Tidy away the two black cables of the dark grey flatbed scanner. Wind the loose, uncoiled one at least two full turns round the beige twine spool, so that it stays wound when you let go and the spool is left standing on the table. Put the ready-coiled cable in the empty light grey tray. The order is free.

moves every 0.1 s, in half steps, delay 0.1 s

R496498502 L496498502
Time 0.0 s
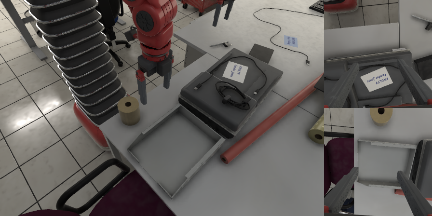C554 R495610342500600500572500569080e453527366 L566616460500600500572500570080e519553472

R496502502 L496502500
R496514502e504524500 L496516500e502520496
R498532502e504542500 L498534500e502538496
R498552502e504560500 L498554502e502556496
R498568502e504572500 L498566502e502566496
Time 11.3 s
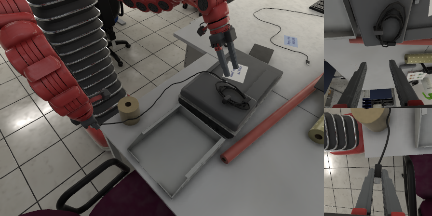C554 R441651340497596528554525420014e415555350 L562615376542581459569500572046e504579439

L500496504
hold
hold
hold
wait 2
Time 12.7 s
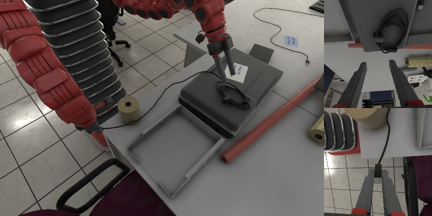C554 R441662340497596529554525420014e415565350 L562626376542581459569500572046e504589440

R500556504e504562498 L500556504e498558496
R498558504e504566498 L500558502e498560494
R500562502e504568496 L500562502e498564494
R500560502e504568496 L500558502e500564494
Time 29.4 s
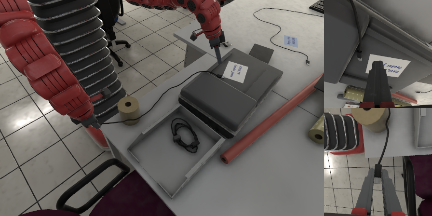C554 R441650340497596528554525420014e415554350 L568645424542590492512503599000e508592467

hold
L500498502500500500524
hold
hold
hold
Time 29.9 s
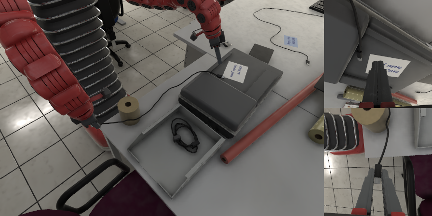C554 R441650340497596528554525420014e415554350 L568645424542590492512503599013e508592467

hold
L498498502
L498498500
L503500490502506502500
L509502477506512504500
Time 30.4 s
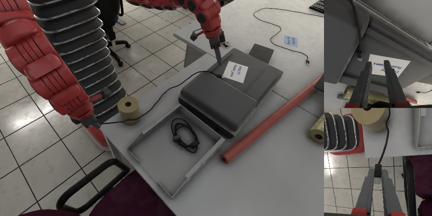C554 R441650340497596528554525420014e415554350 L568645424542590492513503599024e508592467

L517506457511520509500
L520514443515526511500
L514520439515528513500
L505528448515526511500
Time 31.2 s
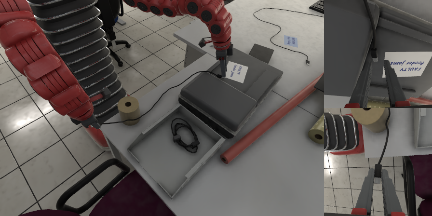C554 R441650340497596528554525420014e415554350 L572652412532594494532495595024e508588443

L498524508506496496500
L501518514512492493500
L501520518519488491500
L499522522521486491500
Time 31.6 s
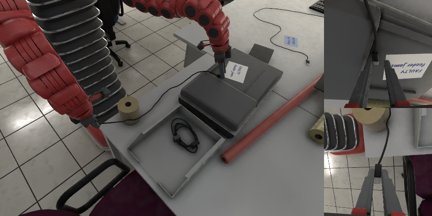C554 R441650341498596528554525420014e415554350 L572653412536593498530490595025e506588441

L497524524520488493500
R504498502 L493526524518490495500
L491528523516492497500
L488530525516492499500
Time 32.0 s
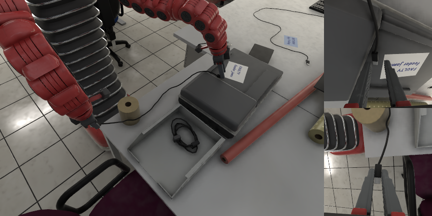C554 R441650340498596528554525420014e415554350 L571652412540591506525483595025e503589437

L488530525
hold
hold
R502496504
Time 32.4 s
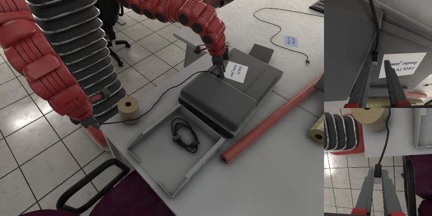C554 R441650340498596528554525420014e415554350 L571652412542590508522481596025e502589436

hold
hold
hold
hold
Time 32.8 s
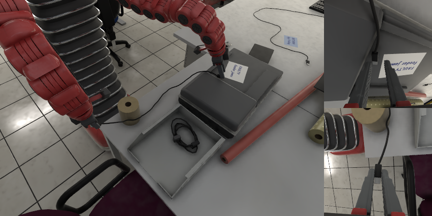C554 R441650340498596528554525420014e415554350 L571652412543590508522481596025e502590437

hold
hold
L495510514506500504500
L498492504500500502500
L500488502496498502500
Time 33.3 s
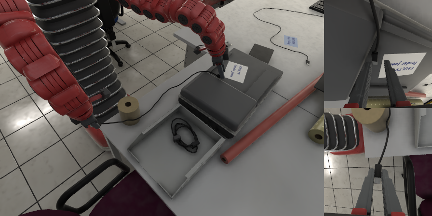C554 R441650340497596528554525420014e415554350 L571652412542590508522482596024e502590437

L504490502492496502500
L508490500484492503503
L508496500476488507500
L512500501467486508500
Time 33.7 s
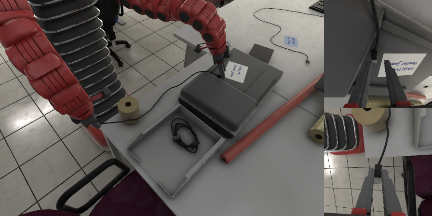C554 R441650340497596528554525420014e415554350 L572651412541591503519488598027e504590440

L514502501465484508500
R500498504 L512502501470486506500
L508500500476490505500
L504500502482492505500
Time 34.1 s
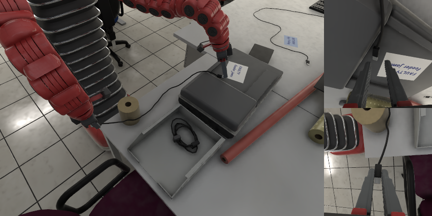C554 R441650340497596528554525420014e415554350 L574652412538592491511505599027e507590447

L504500502486494503500
hold
hold
hold
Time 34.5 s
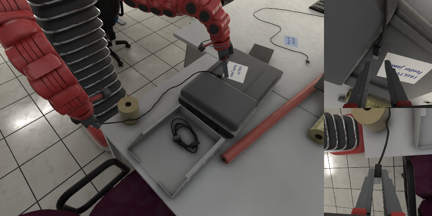C554 R441650340497596528554525420014e415554350 L575652412537592487509511599027e508590450

hold
L500506500
L500514500
L500522500
L500522502
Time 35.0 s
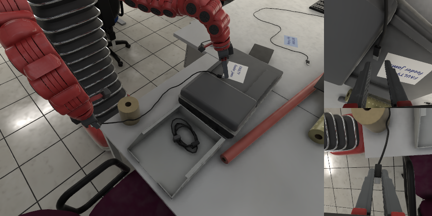C554 R441650341497596528554525420014e415554350 L575653412536592486509511599027e508591449

L496518506500500502500
L491512511504498502500
L487506515506496504500
L485502517508496504500
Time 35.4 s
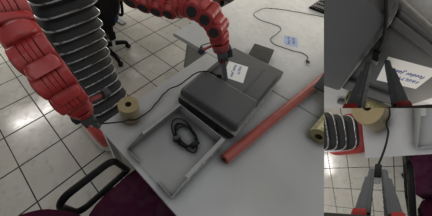C554 R441650341497596528554525420014e415554350 L574656412536593487508510599027e508592449

L485500519508496504500
L485498519508496504500
L485498519508494504500
L485498517508494504500
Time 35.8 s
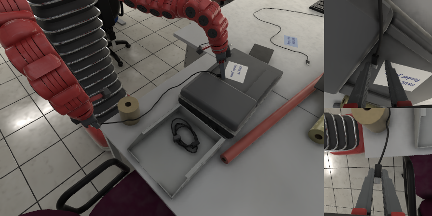C554 R441650340497596528554525420014e415554350 L572657415534594492506507600027e507592448

L487498513506496504500
hold
hold
hold
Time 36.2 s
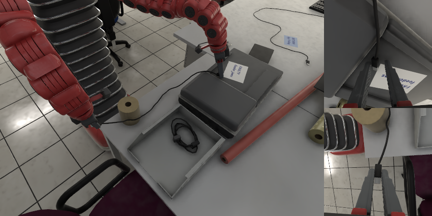C554 R441650340497596528554525420014e415554350 L570657416532595495504504600027e507591448

hold
hold
L500498500500500500473
hold
L498498498
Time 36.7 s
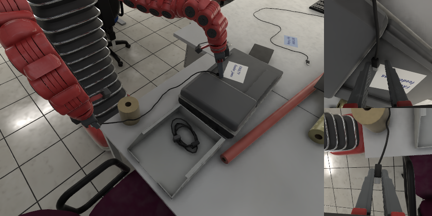C554 R441650341497596528554525420014e415554350 L571657416532595495504504600027e507591447

L498498500
hold
hold
hold
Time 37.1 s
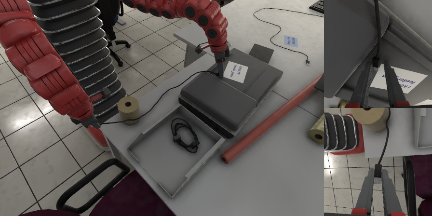C554 R441650340497596528554525420014e415554350 L571657416532595496504503600015e507591447

hold
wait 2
L500476508
L497454516500498500500
L488438533498486498500
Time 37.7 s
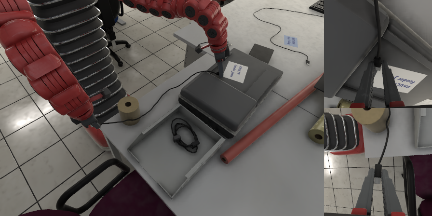C554 R441650340497596528554525420014e415554350 L571655416532595496504503600014e507590448

L471438548498474498500e504492558
L454450563498462500500e505502574
L444466571500454500500e503512576
Re504502496 L439482574498450500500e498514572
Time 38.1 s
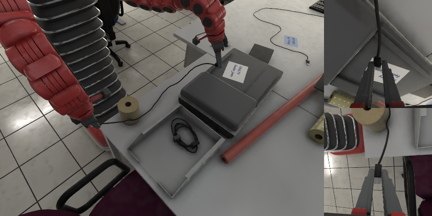C554 R441650341497596528554525420014e415554350 L565646424535594500488505599014e507590460

L435498576500448500500
L435514576500448498500
L435530576500448496500
L435548574500448494500
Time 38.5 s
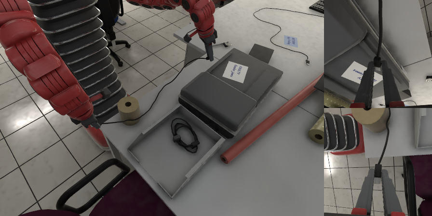C554 R441650341497596528554525420014e415554350 L556647435536593509462505593014e506593470

L437566572500450492500
L442590567502452492500
L450606557503458490500
L463620540501468490500
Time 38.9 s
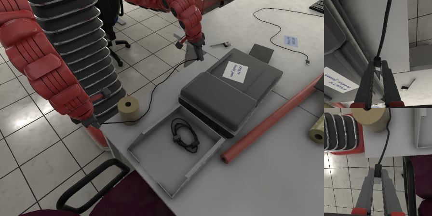C554 R441650341497596528554525420014e415554350 L547659445536591519441507580014e500602476

L476620525499478490500
L487606511498488492500
L494584506498494492500
L498564504
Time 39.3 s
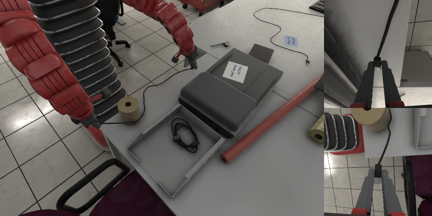C554 R441650341497596528554525420014e415554350 L545677449538590523433509574014e494613476

L498546502498500496514
L498528500
hold
hold
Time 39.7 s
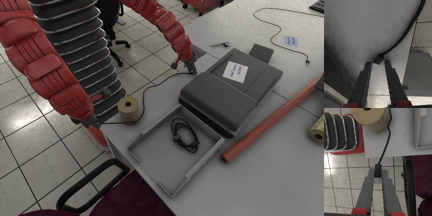C554 R441650341497596528554525420014e415554350 L544683449539589523433511574028e492616476

hold
hold
hold
hold
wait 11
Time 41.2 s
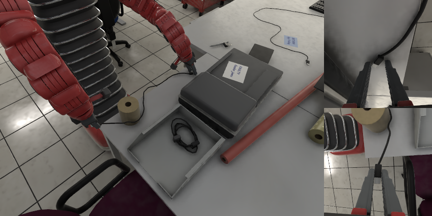C554 R441650341497596528554525420014e415554350 L544683449539589522433511574028e492616476

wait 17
L500500500498504504505
L500498500495508510500
L498498500493514518500
L498498500491520523500
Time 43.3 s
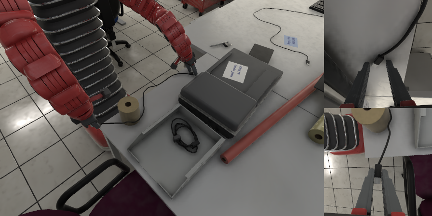C554 R441650340497596528554525420014e415554350 L544683448537590521435510575033e493615477

L496498500488526527500
L496498500486528531500
L496498500484530535500
L496498498484532537500
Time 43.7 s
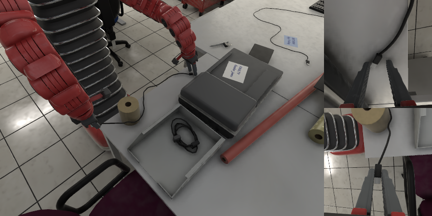C554 R441650341497596528554525420014e415554350 L544683448526596511444505582033e497613481

L498498498484532537500
L496498498484532535500
L496500500484532535500
L496498498484532535500
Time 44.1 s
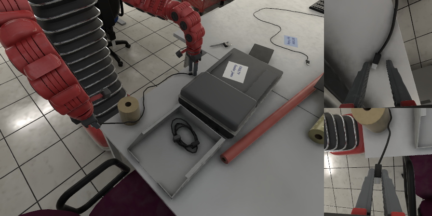C554 R441650341497596528554525420014e415554350 L544683448507600501458502591033e503611481

L496498498484530535500
L494500496484530533500
L494498496486526529500
L494500498491522523500
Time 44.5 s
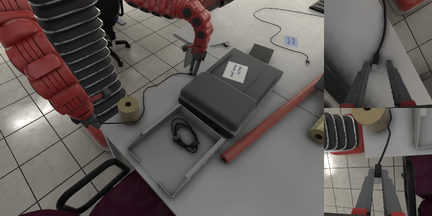C554 R441650341497596528554525420014e415554350 L543684447488599493472504596033e510607477

L496498500493516516500e527472458
L496498500495512510500
L496498500498506506500
hold
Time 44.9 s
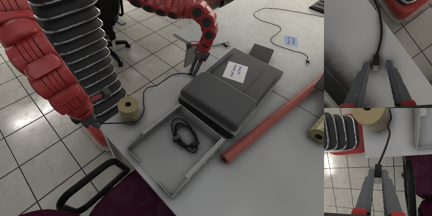C554 R441650341497596528554525420014e415554350 L543684447478597490480506598033e514604472

hold
hold
hold
hold
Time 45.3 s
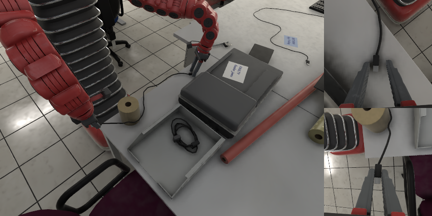C554 R441650341497596528554525420014e415554350 L543684447477597490481505598033e514603471

hold
hold
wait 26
L496500500500506498494
L494500498500510498500
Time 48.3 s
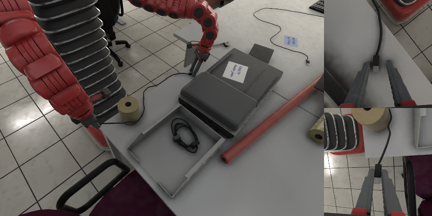C554 R441650341497596528554525420014e415554350 L543684447477597490481505598029e514604471

L494500498502512498500
L494500496502512498500
L494502496502512498500
L494502496500512496500
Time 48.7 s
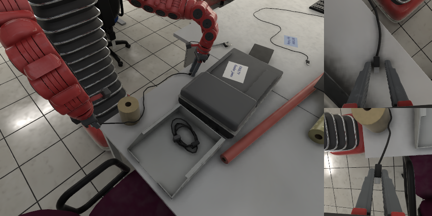C554 R441650341497596528554525420014e415554350 L542684446478597493488504599028e513604470

L494502498500510498500
L494502498500510498500
hold
hold
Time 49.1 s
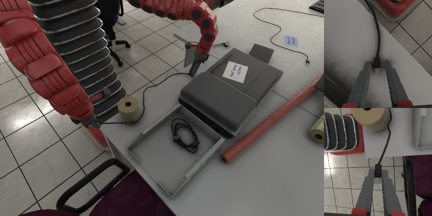C554 R441650341497596528554525420014e415554350 L542684446479598496493503600028e513605470

hold
L496502498498500500472
hold
hold
hold
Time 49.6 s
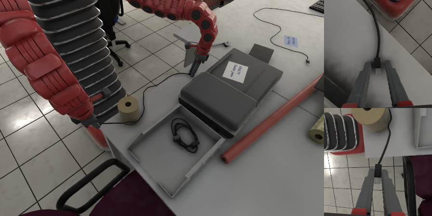C554 R441650341497596528554525420014e415554350 L542684446479598496494503600016e513605470

hold
hold
hold
hold
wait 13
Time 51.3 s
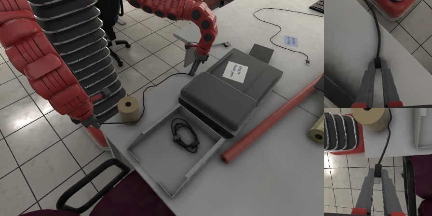C554 R441650341497596528554525420014e415554350 L541684445479598495494504600012e513605470

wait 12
R500496498 L498494500500500498500
R500496496498500502500 L498484494502500494500
R501494490496500504500e510502497 L495466486505498488500
R501494486494498508500e514506499 L493450478507498482500
R501490482492496507500e512508499 L486434467505498478500e473482514
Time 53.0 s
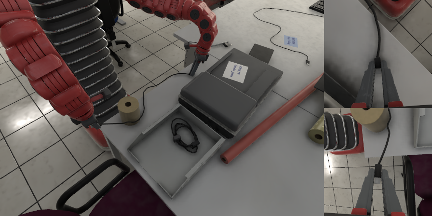C554 R442650339496596527554525420014e416554350 L541681444483598496493502600012e511605472

R501488478490492505500e510508501 L481424457501500476500
R505484478490484501500e508506502 L471420446496504474500
R505480476492476500500 L466416440492508471500
R505478478494466496500 L462416436486514471500
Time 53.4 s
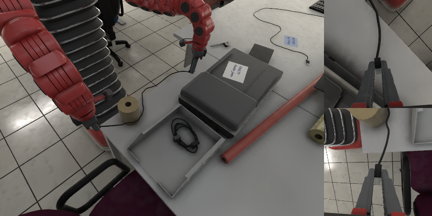C554 R442648336492597522557523421014e417555350 L539670437497600497494502600012e507601476

R505474478494458494500 L458418433484518473500
R505472478496450492500 L458420429482526475500
R505470476497442490500 L456426427483532477500
R506470474497432488500 L462432430485540477500
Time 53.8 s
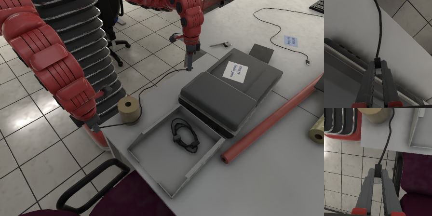C554 R443645333491598518574519435014e417554350 L533658427512599489505511599012e503599478

R506470474497424488500 L466440430489546479500
R506470472497416488500 L470446432495554482500
R506468472497412488500 L472452434499558482500
R506470472499408488500 L476458436503564482500
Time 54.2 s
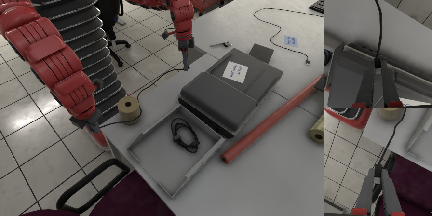C554 R444640328491599513594512470014e416553351 L528649416518596480531514594012e502596475

R504472474499404488500 L478462439505568482500
R503474476501402488500 L480468441507570482500
R505476476501402488500 L479472445509572481500
R505478480501404490500 L479478449509574479500
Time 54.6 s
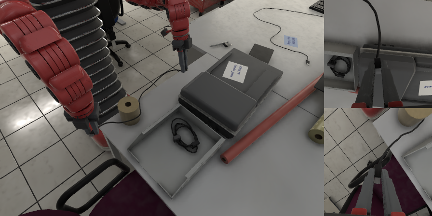C554 R445636324492599508598506519014e415553351 L524644406519595476563507578012e502593468

R505480484501406490500 L479482453511576479500
R503482488501406490500 L479486457511578477500
R503484490500408492500 L478488459511580477500
R504486492500408492500 L476490460512582475500
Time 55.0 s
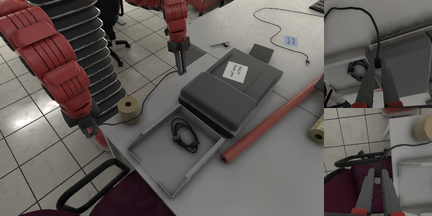C554 R446634321495600505577501564014e414552350 L521641399520594474588494547012e500591463

R504488494500408494500 L476490460512584475500
R506490498500406494500 L474492460512584473500
R506492500500406494500 L474492462512586473500
R506494504502404494500 L472494464512588471500
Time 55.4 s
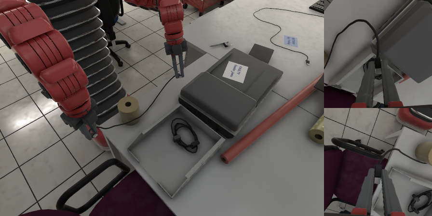C554 R447632320496600504538498593014e414552351 L518640392520593471598480504012e499590459

R506494506502404496500 L472496466514588471500
R505496508502404496500 L472498470514590471500e486514469
R505496508500404496500 L474498474516590471500
R505498508500404496500 L475500480516590471500
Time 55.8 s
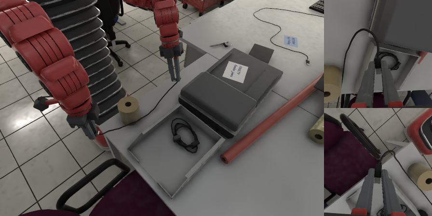C554 R448632320497600503488497599014e414552351 L514640387520593468585467458012e496591456

R504498508502404496500 L475502486518590471500
R502500508502404498500 L476504497518590471500
R500500508504406498500 L478506505518588471500
R498500506504406498500 L481508515518588471500e498512508
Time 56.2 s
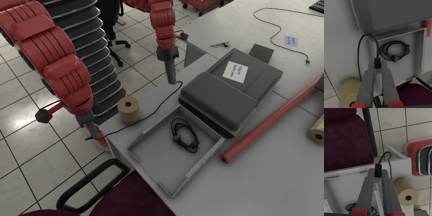C554 R449632321497600503441496581014e414552352 L510640384518593467550462422012e495591454

R496500506504406498500 L481512521518588471500
R494500504504406498500 L482512529520588471500
R494502504504406498500 L486514535520586473500
R492502502506410498500 L488514539520582475500e502510526
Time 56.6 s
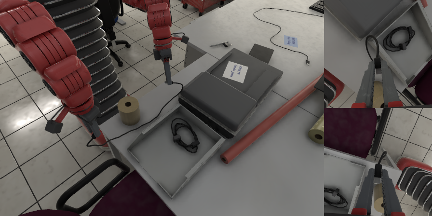C554 R448633322497600504410495542014e414553352 L507642387518593468503467406012e495593457

R492502502506418498500 L490514539517576477500e500514526
R494500500504434500500 L492512534513562481500
R494498502502452500500 L495508524511546487500
R496498502500472500500 L495504516506526492500
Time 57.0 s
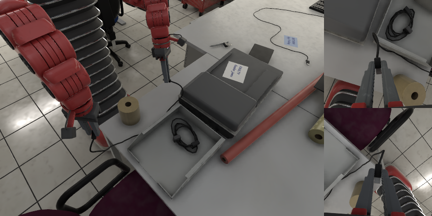C554 R447633321495600505400495502014e415553351 L506645393517594469463477410012e495594462

L497502510
hold
R500498502500498500500 L500500504500502498500
L500498502
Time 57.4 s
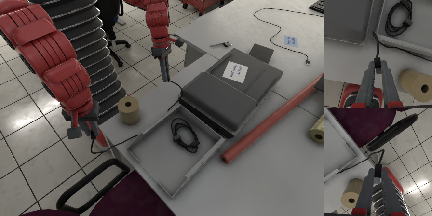C554 R447633321495600505400495493014e414553351 L505645394517594470455480413012e495594462

hold
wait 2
R502496502
R506496500500502500500
R512494499498504500500
